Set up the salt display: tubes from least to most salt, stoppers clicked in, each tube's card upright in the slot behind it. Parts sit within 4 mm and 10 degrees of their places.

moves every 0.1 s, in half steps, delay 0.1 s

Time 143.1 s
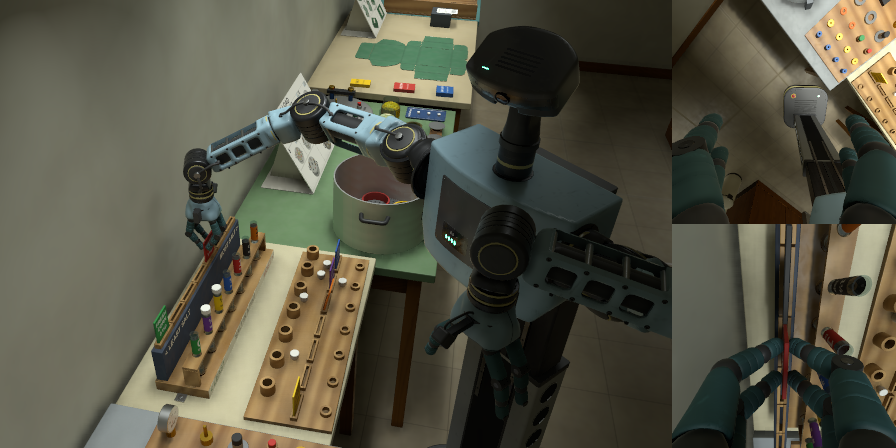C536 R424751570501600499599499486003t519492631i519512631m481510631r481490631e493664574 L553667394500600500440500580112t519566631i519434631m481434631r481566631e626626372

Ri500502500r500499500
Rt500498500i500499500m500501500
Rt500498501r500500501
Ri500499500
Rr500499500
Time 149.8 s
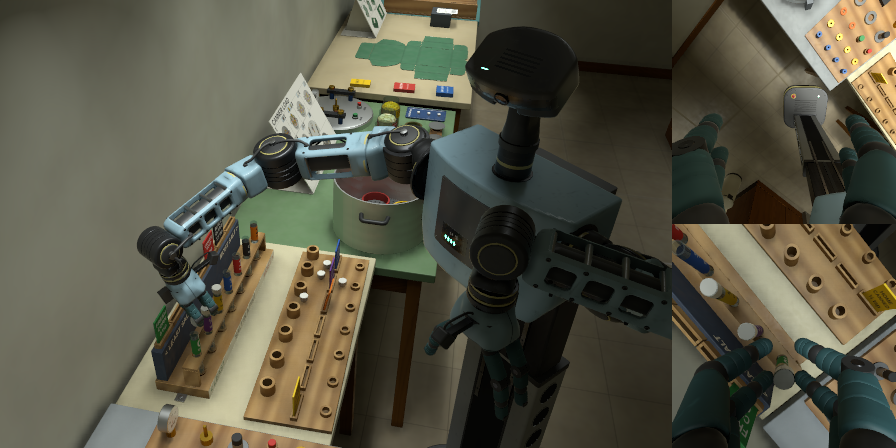C536 R433746499523595519565499424019t519482631i519518631m481518631r481482632e475673538 L553667393500600500440500580112t519566631i519434631m481434631r481566631e626626373

hold
hold
hold
hold
hold
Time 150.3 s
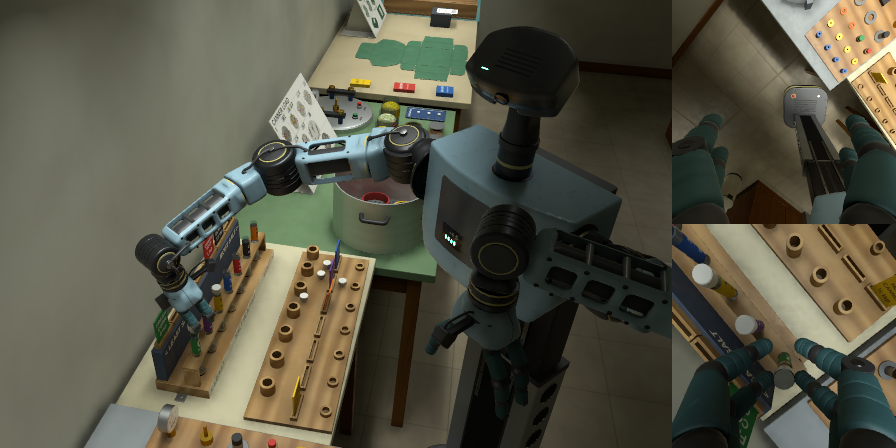C536 R431750499522596519565500424019t519482631i519518631m481518631r481482631e475674536 L554666394500600500440500580112t519566631i519434631m481434631r481566631e626626373

Rm500497499
hold
Rr500504498
hold
hold
R502500502m500496499
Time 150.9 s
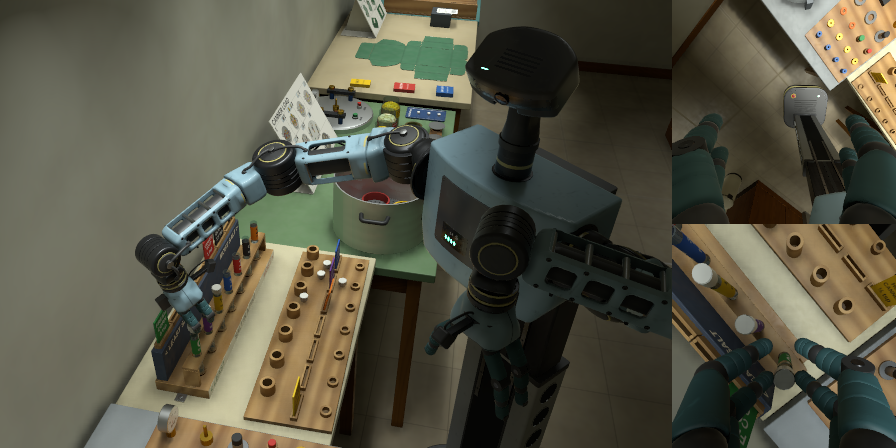C536 R431750499522596519565500424019t519482631i519518631m481518631r481482631e475674536 L554666394500600500440500580112t519566631i519434631m481434631r481566631e626626373

Rr500503499
R502502502
R504506500
R504514500
R504518500
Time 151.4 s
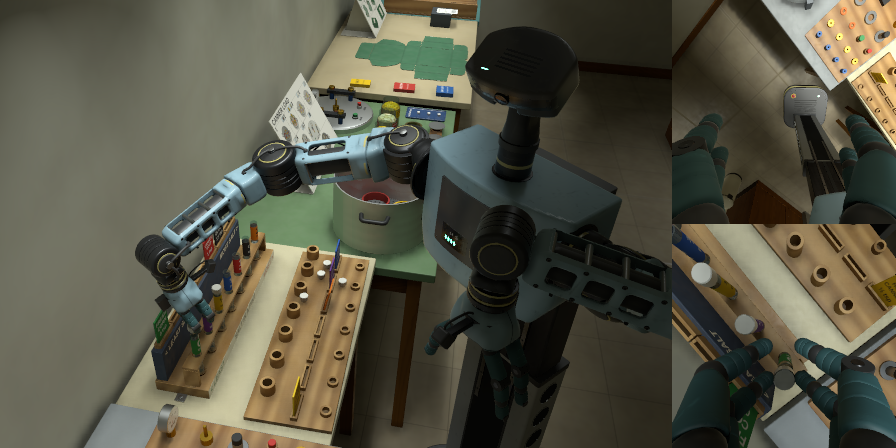C536 R431751499522596519565500424019t519482631i519518631m481518631r481482631e475675536 L553667394500600500440500580112t519566631i519434631m481434631r481566631e626626373

R502518502
hold
Rr500503500
hold
hold
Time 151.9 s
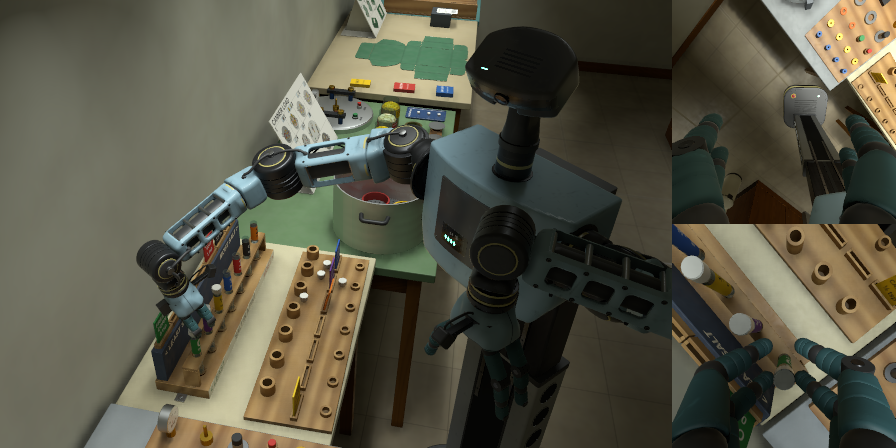C536 R431754499522596519565500424019t519482631i519518631m481518631r481482631e475676535 L553667393500600500440500580112t519566631i519434631m481434631r481566631e626626373

Rm500496499
Rr500504499
R502500500
R502502502m500496499
hold
hold
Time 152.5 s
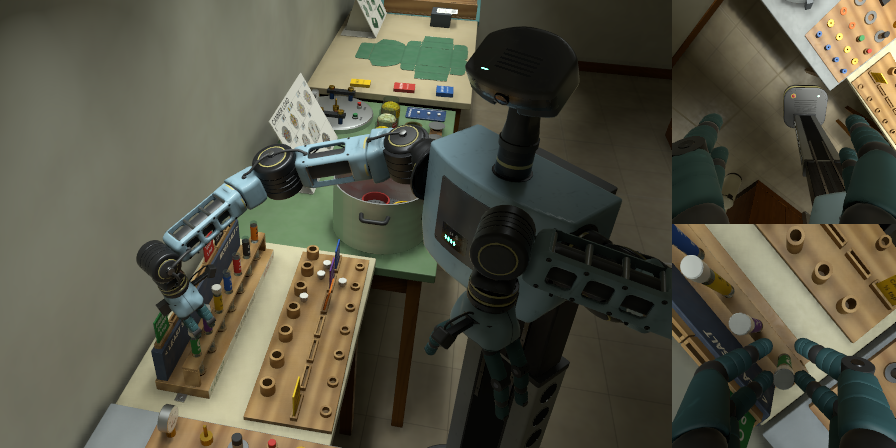C536 R431754499522596519565500424019t519482631i519518631m481518631r481482631e475676535 L553667393500600500440500580112t519566631i519434631m481434631r481566631e626626373

Rt500495500i500505500m500502499r500498499
Rm500503499r500497499
R502486502i500505500m500504499r500497499
R504464502m500503500r500497500
R513446513498498500500m500503500
R532438533498494500500m500502501
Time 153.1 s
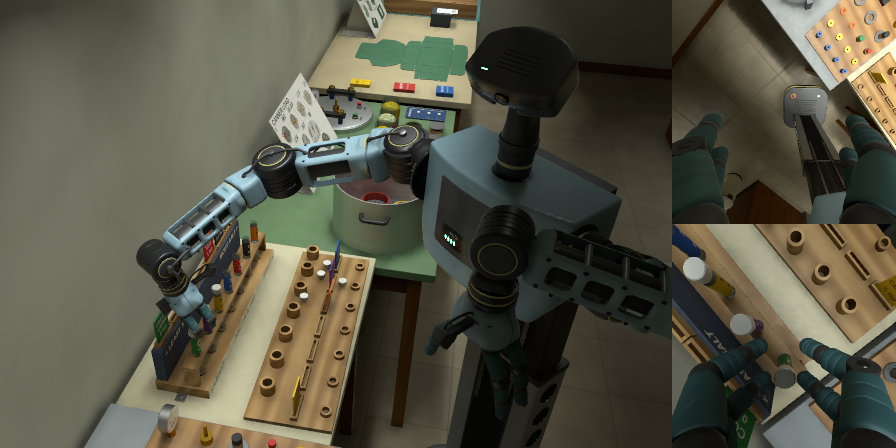C536 R431752499522596519565500424029t519477631i519523631m481521630r481479631e475675535 L553667393500600500440500580112t519566631i519434631m481434631r481566631e626626373

R553450559494486503500t500505500i500495500m500497501r500504500
R573476583492480505500
R587502597490476505500m500495500
R594516605490476503500t500505500i500495500m500495500r500504500
R596520604490476503500t500501500i500499500m500498500r500501500
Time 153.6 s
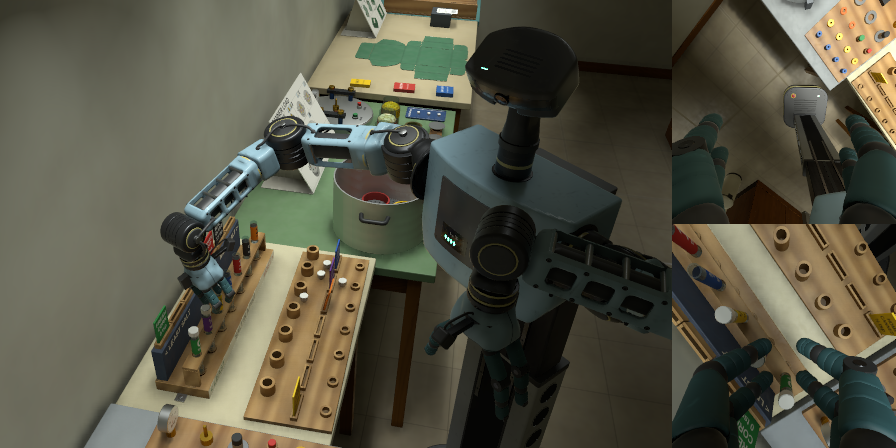C536 R442744511517597518573500431021t519481631i519519631m481519631r481481631e481669557 L554666394500600500440500580112t519566631i519434631m481434631r481566631e626626373

R596520604490474503500t500504499i500494498m500494498r500506498
R596520604490474503500t500501500i500498500m500498500r500502500
R596522604490474503500t500503499i500496499m500495499r500504499
R598522604490476503500t500505499i500493498m500492498r500507498
R596520604490476503500t500501500i500499500m500499500r500500501e595444562
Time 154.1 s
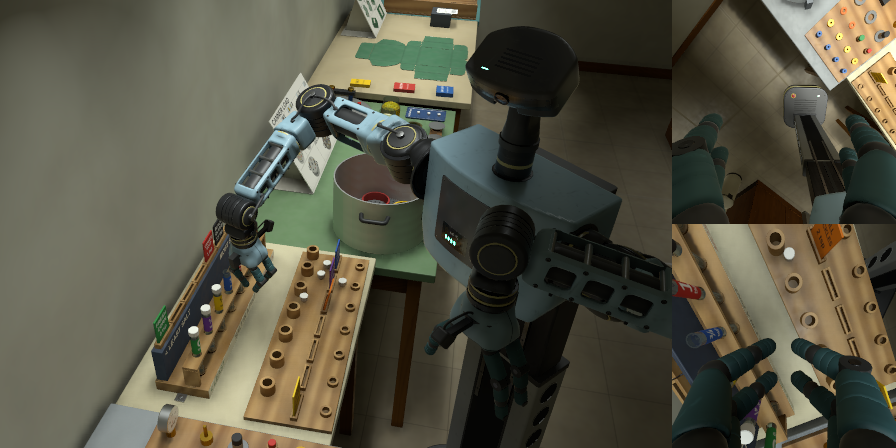C536 R461749532511599513584498446013t519485630i519514630m481514630r481486630e498660579 L553667394500600500440500580112t519566631i519434631m481434631r481566631e626626373

R596520604492476503500t500503500i500496499m500496499r500504499e596442552
R596520604492474503500t500497501i500504502m500505502r500496502e597444542
R596520604490474503500
R594520605490474505500
R594520605490476505500
